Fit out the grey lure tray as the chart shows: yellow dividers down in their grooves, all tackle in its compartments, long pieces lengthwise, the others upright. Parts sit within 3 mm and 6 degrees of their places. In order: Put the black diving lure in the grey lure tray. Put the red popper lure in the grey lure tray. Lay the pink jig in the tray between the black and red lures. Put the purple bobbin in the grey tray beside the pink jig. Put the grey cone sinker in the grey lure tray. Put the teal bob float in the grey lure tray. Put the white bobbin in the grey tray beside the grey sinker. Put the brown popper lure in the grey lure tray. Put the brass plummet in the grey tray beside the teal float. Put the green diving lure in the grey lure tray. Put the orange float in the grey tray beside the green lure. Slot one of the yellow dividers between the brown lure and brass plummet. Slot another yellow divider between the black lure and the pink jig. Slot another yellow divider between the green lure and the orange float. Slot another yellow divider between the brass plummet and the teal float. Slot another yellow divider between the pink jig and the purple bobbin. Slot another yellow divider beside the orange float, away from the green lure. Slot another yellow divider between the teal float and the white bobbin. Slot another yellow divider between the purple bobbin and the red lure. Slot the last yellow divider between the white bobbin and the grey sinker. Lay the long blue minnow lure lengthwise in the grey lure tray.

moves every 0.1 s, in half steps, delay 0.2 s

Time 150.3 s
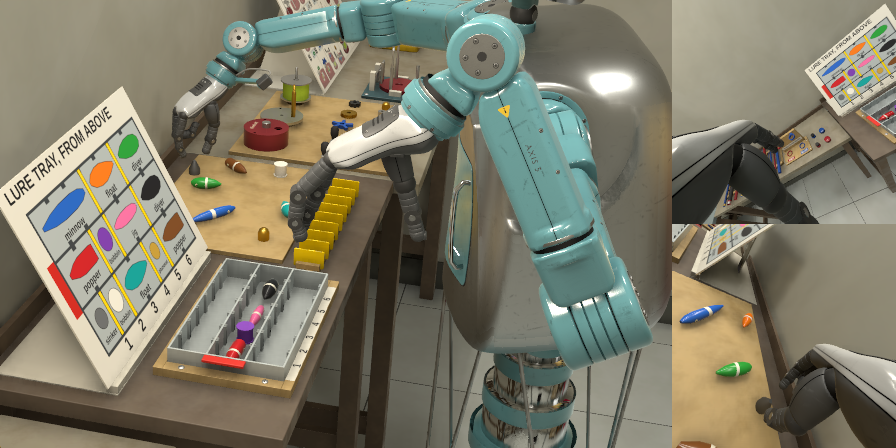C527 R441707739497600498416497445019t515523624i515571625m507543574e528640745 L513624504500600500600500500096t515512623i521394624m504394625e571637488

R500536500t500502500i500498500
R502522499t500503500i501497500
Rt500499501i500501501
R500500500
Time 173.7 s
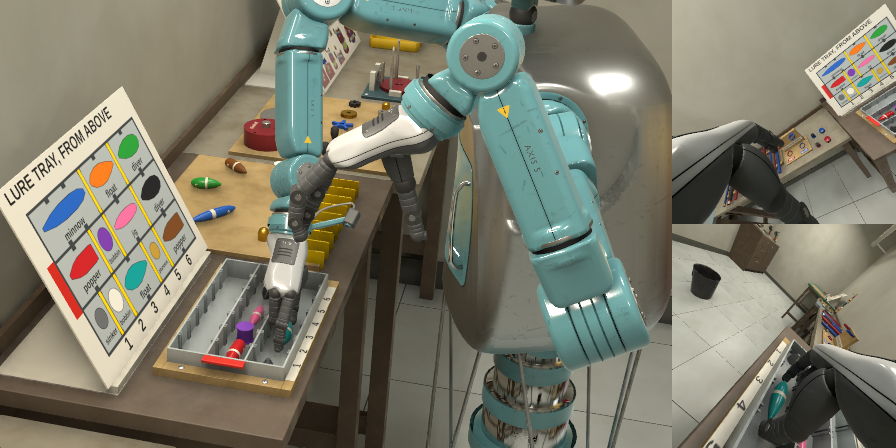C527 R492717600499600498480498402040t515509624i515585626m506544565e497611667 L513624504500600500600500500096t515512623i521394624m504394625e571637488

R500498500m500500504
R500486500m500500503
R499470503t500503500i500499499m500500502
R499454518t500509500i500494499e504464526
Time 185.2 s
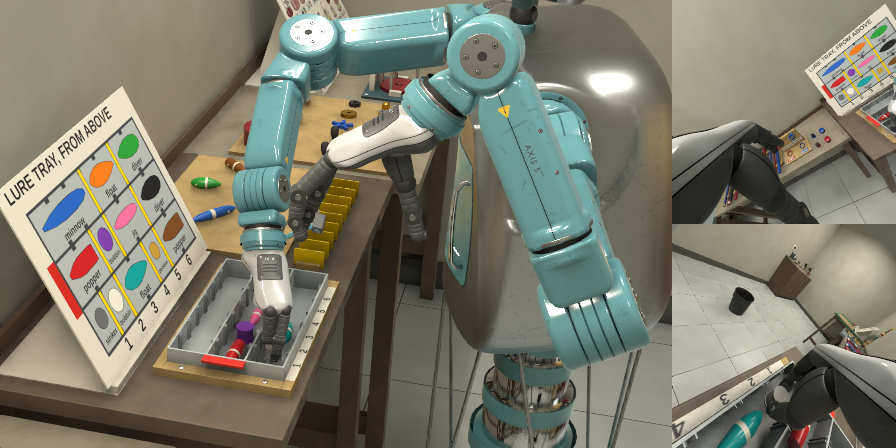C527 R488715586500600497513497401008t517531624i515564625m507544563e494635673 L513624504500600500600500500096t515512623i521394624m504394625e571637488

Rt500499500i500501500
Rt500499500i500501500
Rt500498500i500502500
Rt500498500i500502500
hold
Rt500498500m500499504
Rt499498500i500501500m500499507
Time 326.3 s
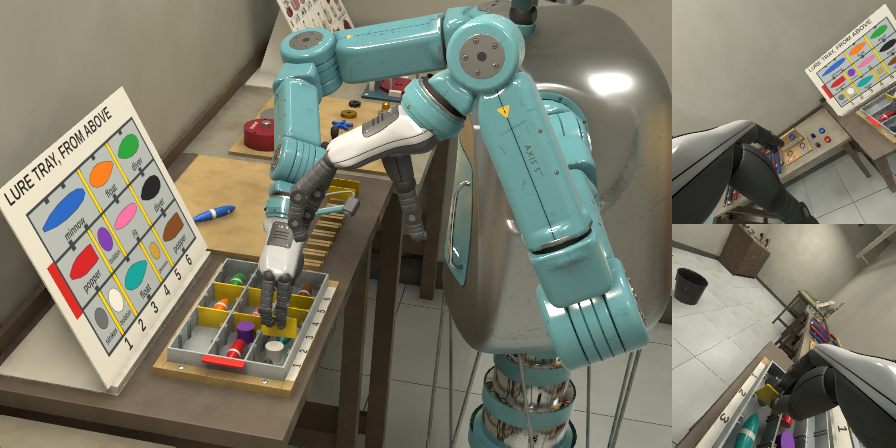C527 R490706590497600491478491403000t515540624i521552625m504554625e496645689 L513624504500600500600500500096t515512623i521394624m504394625e571637488

R500498500
R499500498
R497502499
R498504501
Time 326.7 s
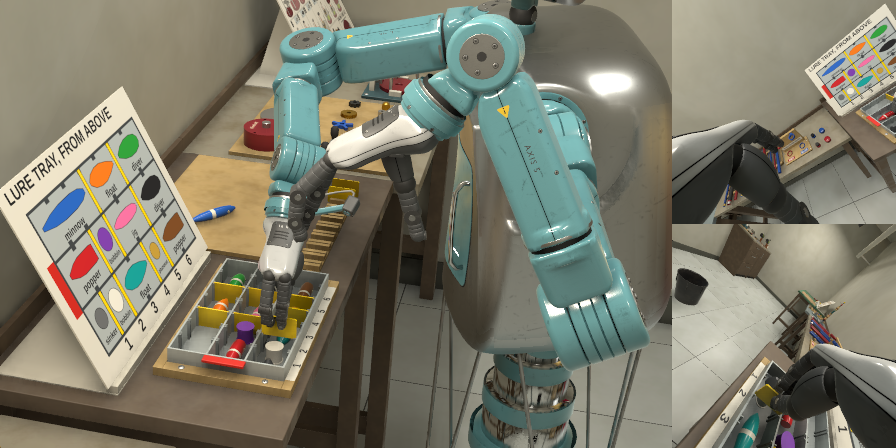C527 R490706590497600491478491403000t515540624i521552626m504553625e496644689 L513624504500600500600500500096t515512623i521394624m504394625e571637488

hold
R500500500
hold
hold
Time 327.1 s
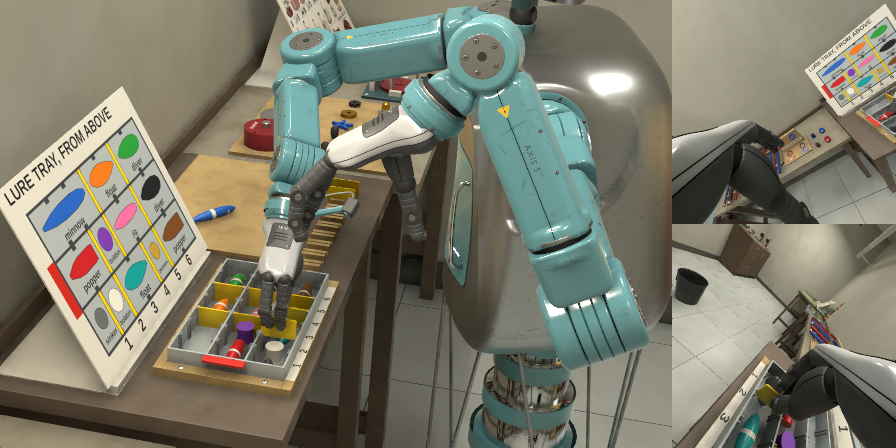C527 R490706590497600491478491403000t515540624i521552626m504554625e496645689 L513624504500600500600500500096t515512623i521394624m504394625e571637488

R500510500
R500518500
R500520500
R500516500
R500510500
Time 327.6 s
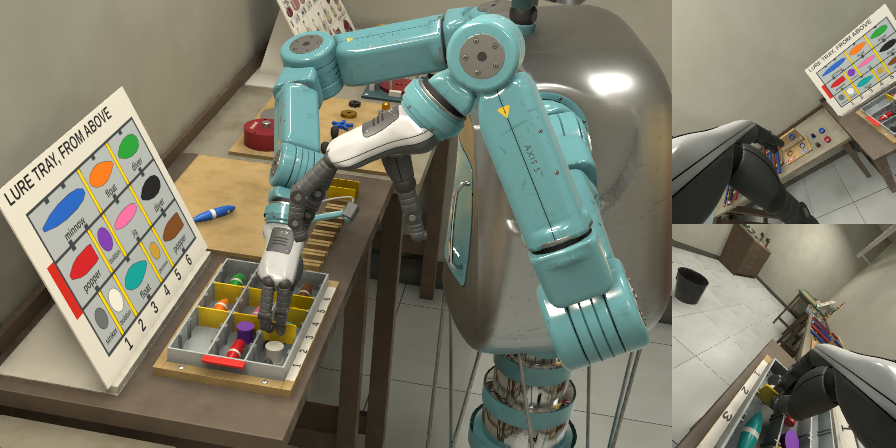C527 R490709590497600491478491403000t515540624i521552626m504553625e496646689 L513624504500600500600500500096t515512623i521394624m504394625e571637488

hold
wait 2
Rt501506498i500496498m500498499
Rt501500500i500499500m500499500
Rt500499500i500501500m500501500
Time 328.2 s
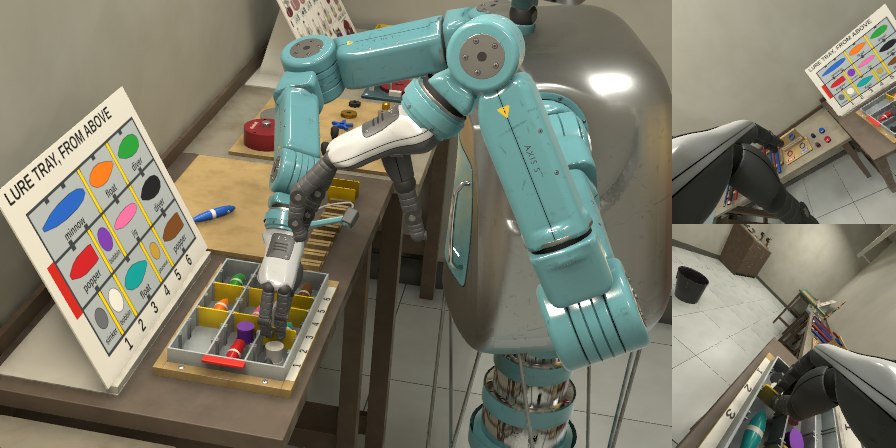C527 R490710590497600491478491403000t515540624i521552626m504553625e496648689 L513624504500600500600500500096t515512623i521394624m504394625e571637488

Rt500499500i500502500m500502500
Rt500498500i500502500m500503500
Rt500497500i500503500m500503500
Rt500495500i500506500m500505500
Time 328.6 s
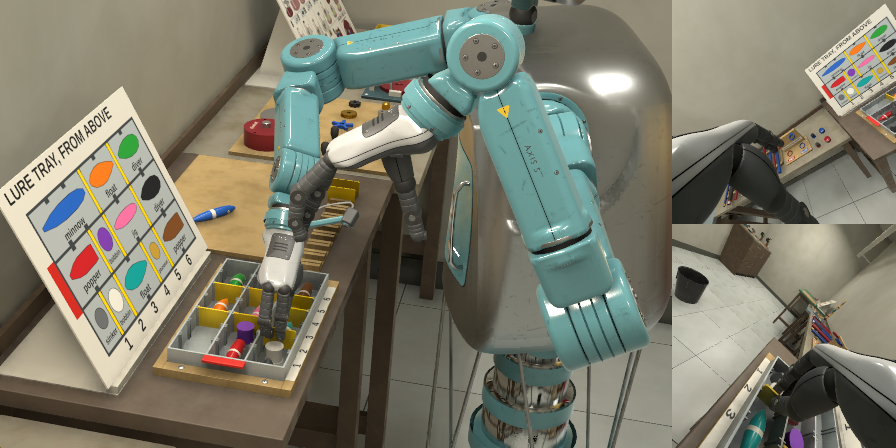C527 R490710590497600491478491403001t515538624i521554626m504555625e496648689 L513624504500600500600500500096t515512623i521394624m504394625e571637488

hold
hold
hold
R500492500
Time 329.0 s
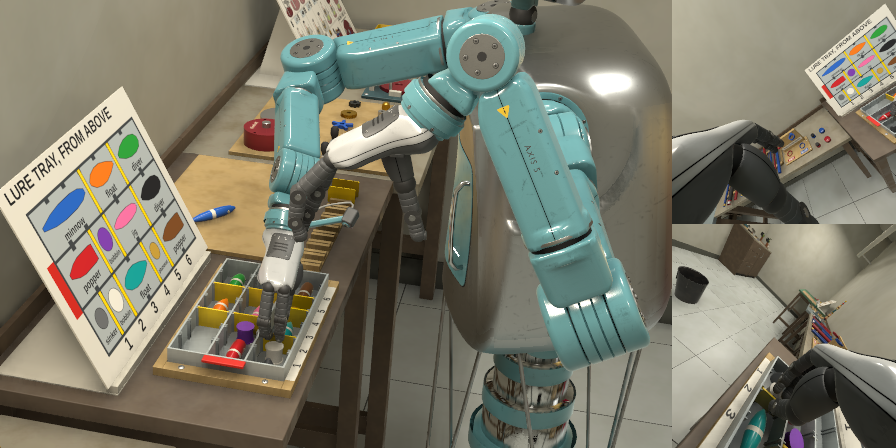C527 R490710590497600491478491403010t515534624i521559626m504560625e496647689 L513624504500600500600500500096t515512623i521394624m504394625e571637488

R501480502e494482502
R504480509e496482510
R511496521e502496521
R513508521
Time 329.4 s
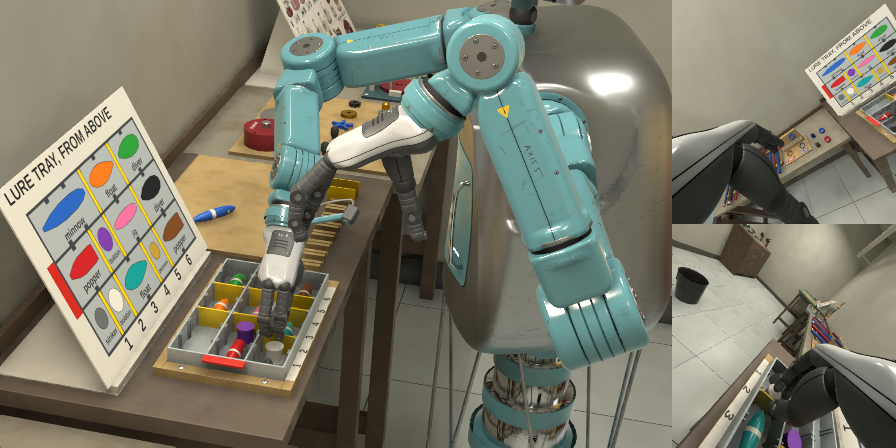C527 R490708590497600491478491403012t515533624i521561626m504561625e496646689 L513624504500600500600500500096t515512623i521394624m504394625e571637488

R507514512
R502512504
hold
R500504500
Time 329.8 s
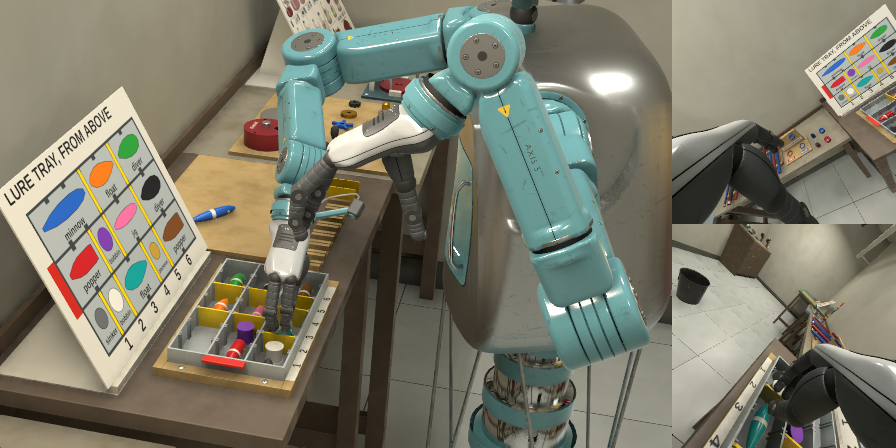C527 R492709594497600491478491403012t515533624i521561626m504561625e496646692 L513624504500600500600500500096t515512623i521394624m504394625e571637488

hold
hold
R500490504t500499500i500501500m500501500
R502478514i500502500
R506474541m500501500
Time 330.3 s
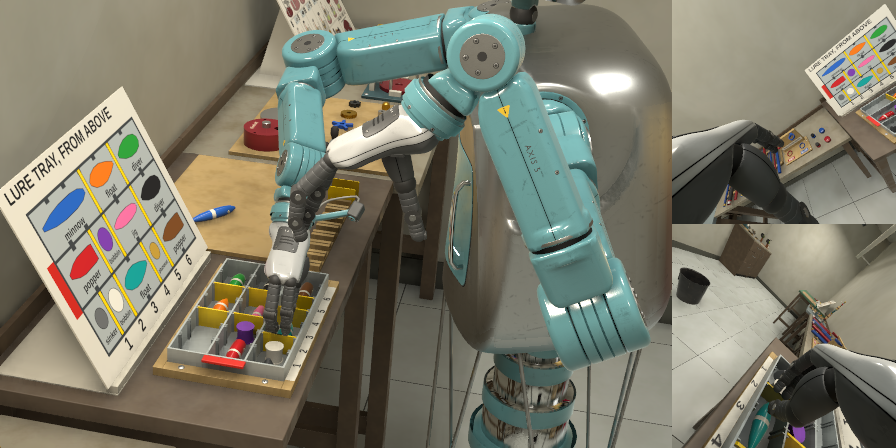C527 R492709594497600491478490403012t515533624i521560626m504561625e497647692 L513624504500600500600500500096t515512623i521394624m504394625e571637488

R512480571
R515488593
R517496603e529480598
R517500605i500499500e537476600
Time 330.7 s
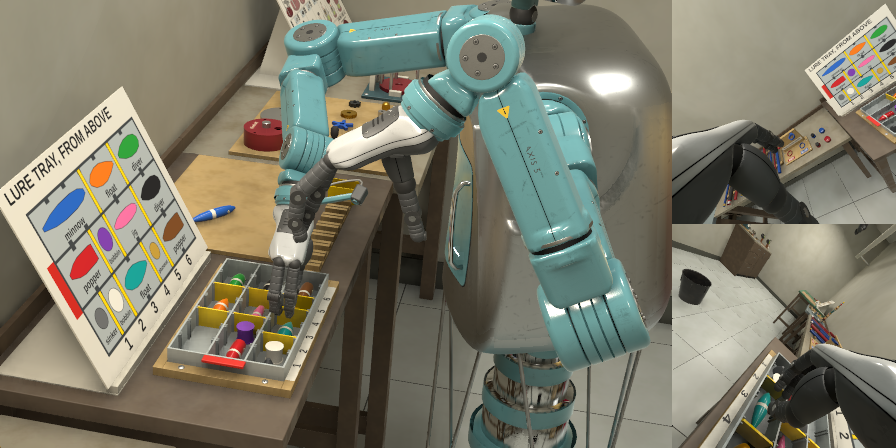C527 R493705602496600491478491403014t515532624i521562626m504562625e497644701 L513624503500600500600500500096t515512623i521394624m504394625e571637488

R518500607
R518500607
R518500607
R516502608
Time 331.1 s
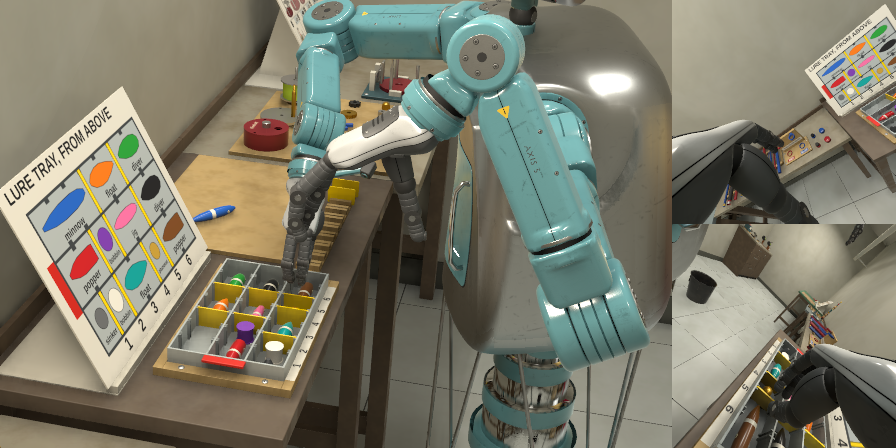C527 R496704624496600491478490403014t515532624i521562626m504562625e506640722 L513624504500600500600500500096t515512623i521394624m504394625e571637488

R516502608501498497500
R516502608e580458569
R516502608
R516502608502500499500
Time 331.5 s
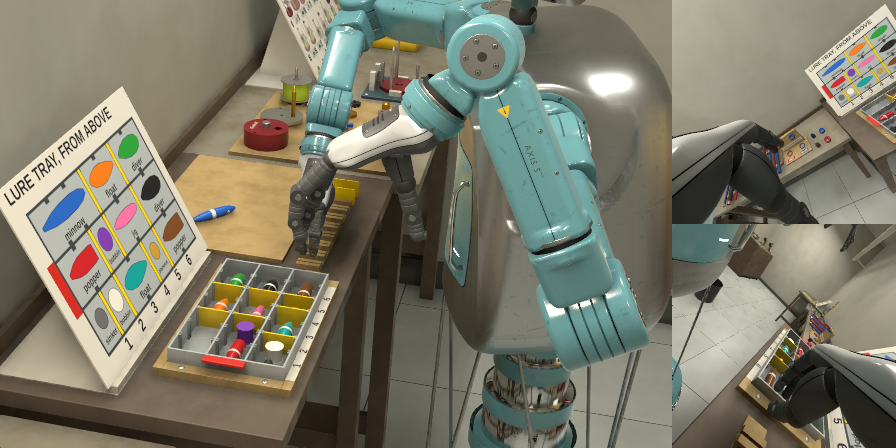C527 R500705647497600491478490403014t515532624i521561626m504562625e521634741 L513624504500600500600500500096t515512623i521394624m504394625e571637488

R516500608e612500551
R516500608
R517502610
R517502610503498497500
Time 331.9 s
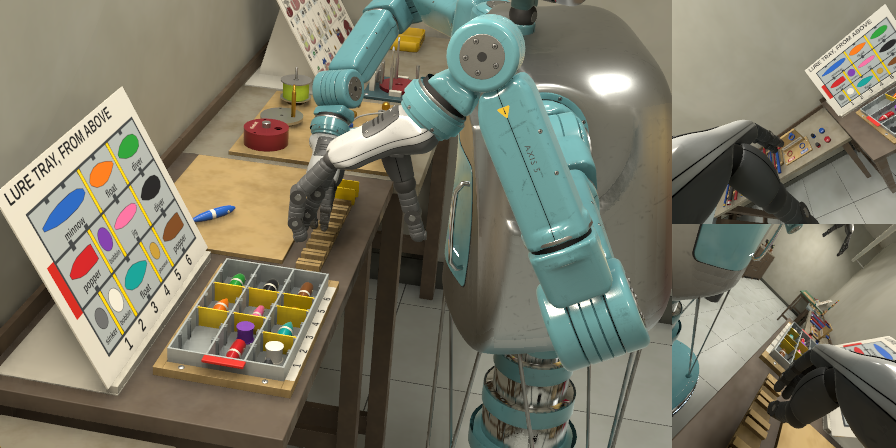C527 R504704670497600491478490403014t515532624i521561626m504562625e543630754 L513624504500600500600500500096t515512623i521394624m504394625e571637488

R516502608
R516502608
R515502606
R514502592
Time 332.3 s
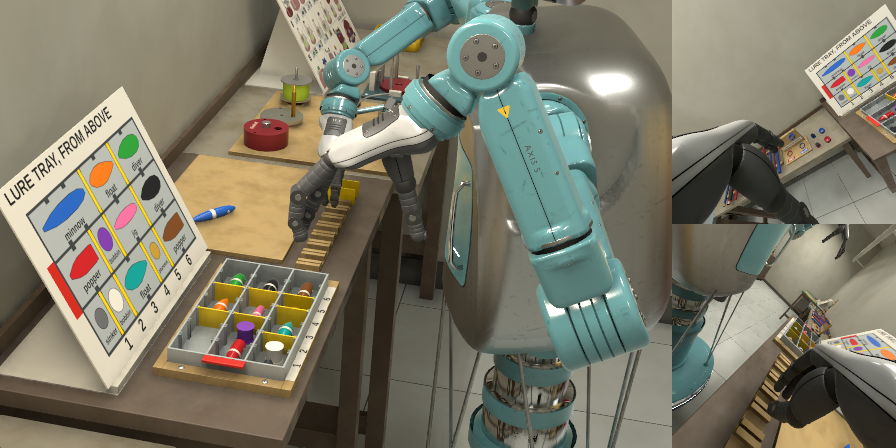C527 R508705693498600491479491403014t515532624i521561626m504562625e564631758 L513624504500600500600500500096t515512623i521394624m504394625e571637488

R511500573
R507500549
R503500529
R501502513
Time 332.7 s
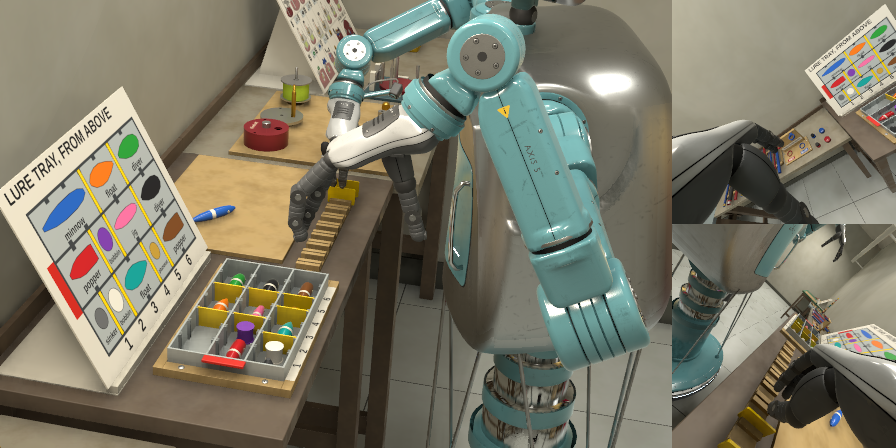C527 R511705712498600491479491403014t515532624i521561626m504562625e576631758 L513624504500600500600500500096t515512623i521394624m504394625e571637488

hold
hold
R500500500
hold
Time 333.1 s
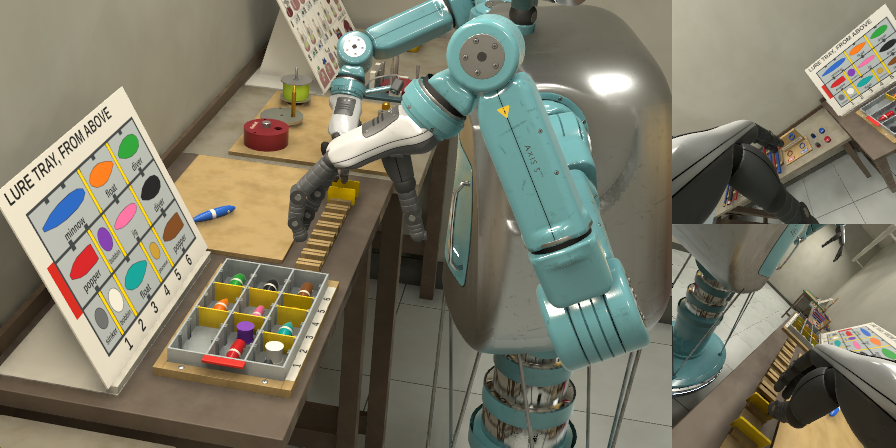C527 R511705716498600492479491403014t515532624i521561626m504562625e577630758 L513624504500600500600500500096t515512623i521394624m504394625e571637488

hold
R500516500
R499532498i500499500
R498536496t500504499i500497499m500499499
R499530498t500502500i500499500m500498500
R500518500t500503499i500498499m500499500
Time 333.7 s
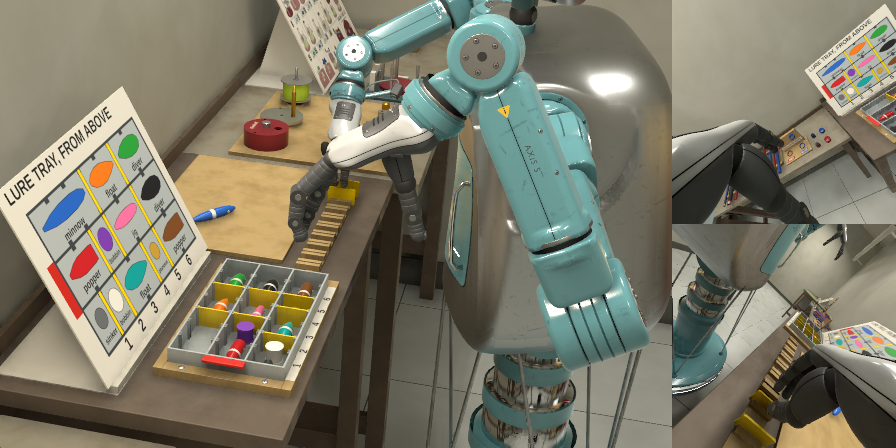C527 R511708716498600492479491403014t515532624i521561626m504562625e575631758 L513624504500600500600500500096t515512623i521394624m504394625e571637488

Rt501506499i500496499m500498500
R500500500500502500500t500499500i500500501m500499500
Rt500499501i500500501m500498500
Rt499501501i500497500m500496500
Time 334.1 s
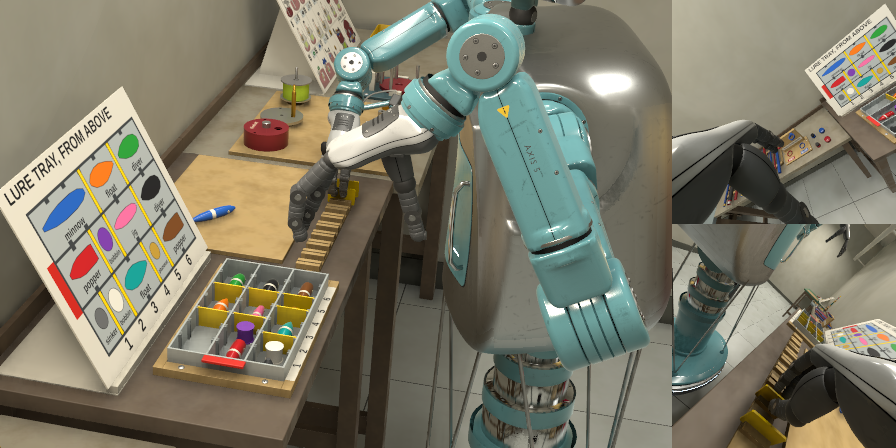C527 R511712715498600492479492403008t515536624i521558625m504560625e573631759 L513624504500600500600500500096t515512623i521394624m504394625e571637488

Ri500494500m500495501
Rt500505500i500495500m500495500
Rt500505500i500495500m500495500
Rt500502500i500497500m500498500
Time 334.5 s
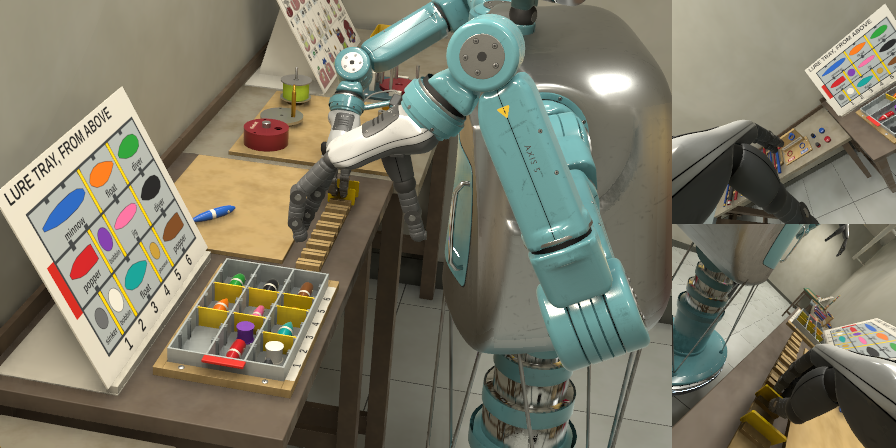C527 R511712715498600492478492403003t515537624i521555625m504556625e573631758 L513624504500600500600500500096t515512623i521394624m504394625e571637488

Rt500504498i500496498m500498499
Rt501509496i499494497m500497498
Rt501513495i499493496
Rt501512496i499493497
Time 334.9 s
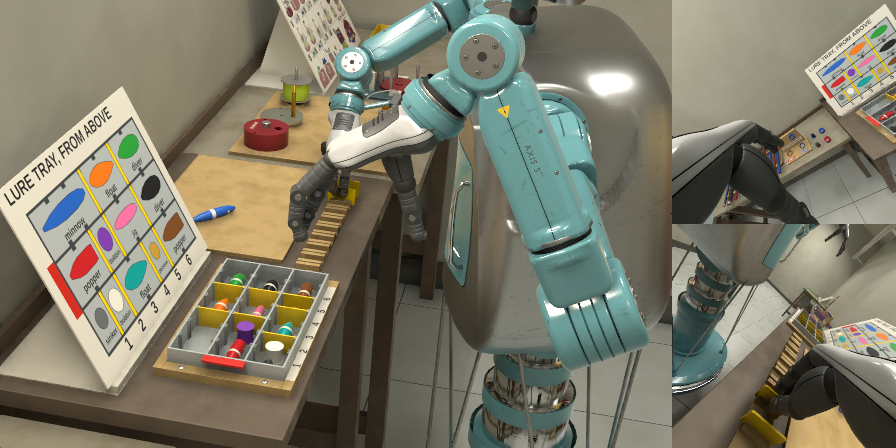C527 R511712715498600492478492403000t515538625i521552626m504553626e573631758 L513624504500600500600500500096t515512623i521394624m504394625e571637488

Rm501496498
hold
hold
R500490500
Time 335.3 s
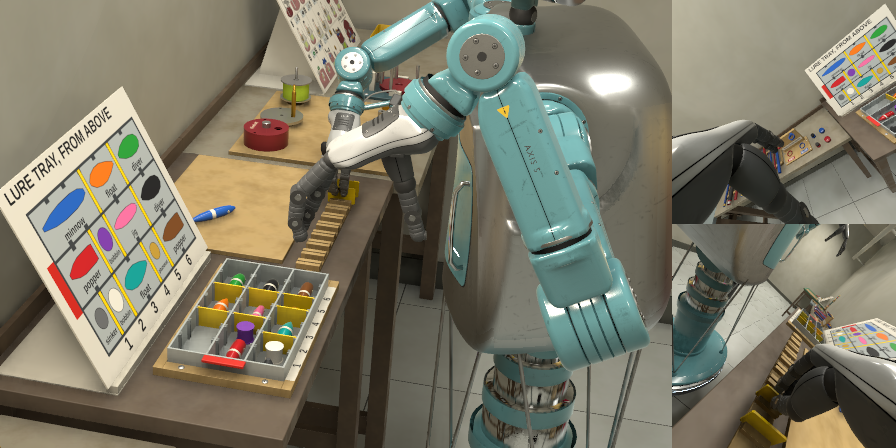C527 R511712715498600492478492403000t515540624i521552625m504553625e573631759 L513624504500600500600500500096t515512623i521394624m504394625e571637488

R500480500
R500472500
R498466496
R492456475e509502496
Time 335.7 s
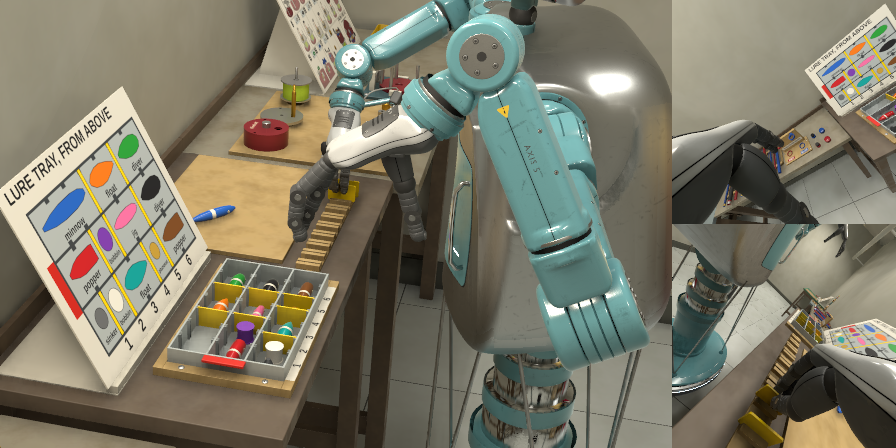C527 R511710715498600492478492403000t515540624i521552625m505553625e574630758 L513624504500600500600500500096t515512623i521394624m504394625e571637488

R486450450e496504500
R478462425
R475480407
R471492397
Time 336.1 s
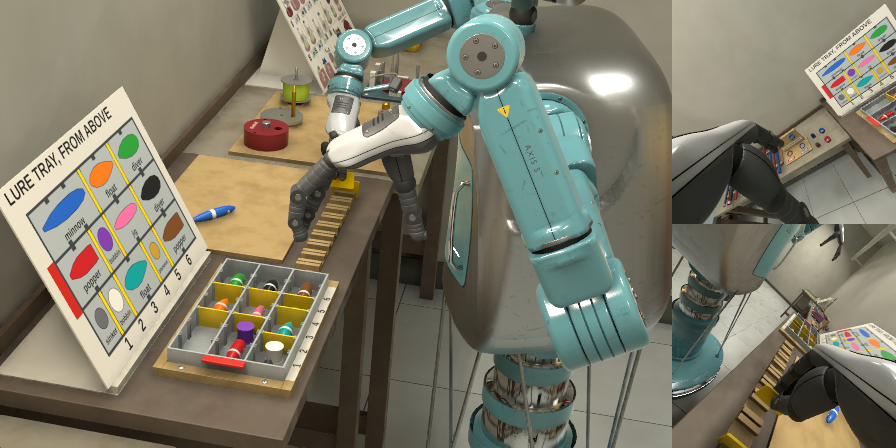C527 R510701710498600492478492403000t515540624i521552625m505553625e576631758 L513624504500600500600500500096t515512623i521394624m504394625e571637488

R470496396
R473500397
R473500397
R470500396498500501500e389490468
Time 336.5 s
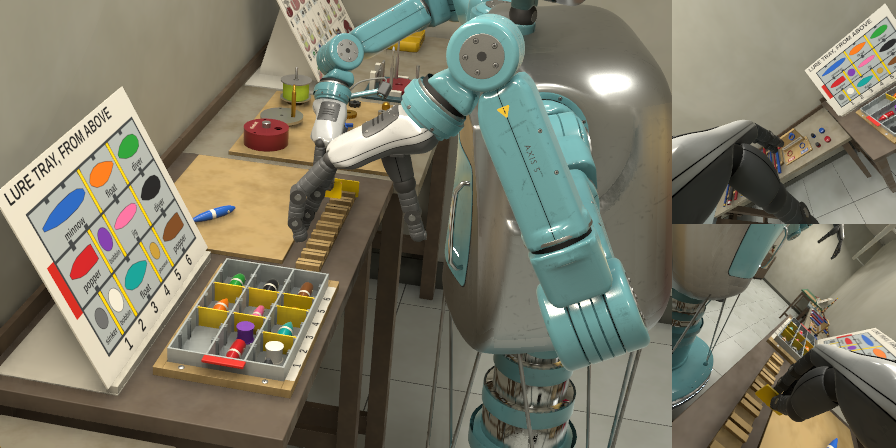C527 R504698690499600492479492403000t515540624i521552625m505553625e560630758 L513624504500600500600500500096t515512623i521394624m504394625e571637488

R470498396
R471498397
R470500396
R470500396
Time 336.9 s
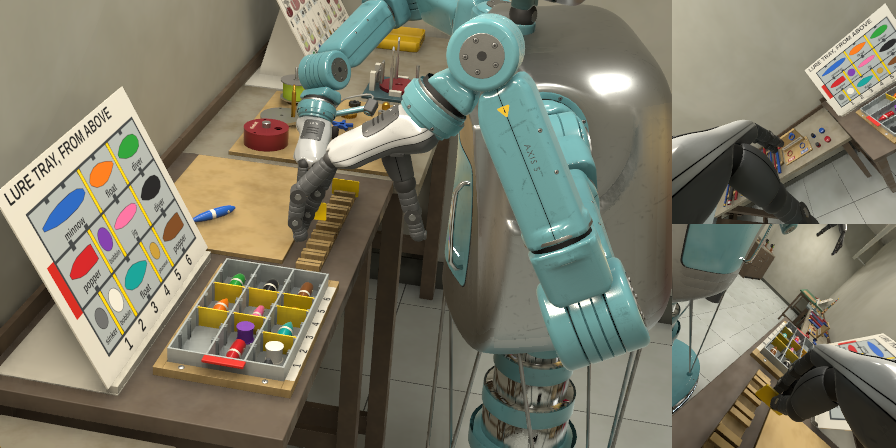C527 R498698668499600492479492403000t515540624i521552625m505553625e537628752 L513624504500600500600500500096t515512623i521394624m504394625e571637488

R470500396498500501500e411502426
R471500397e419502419
R469500398e426504414
R468502396
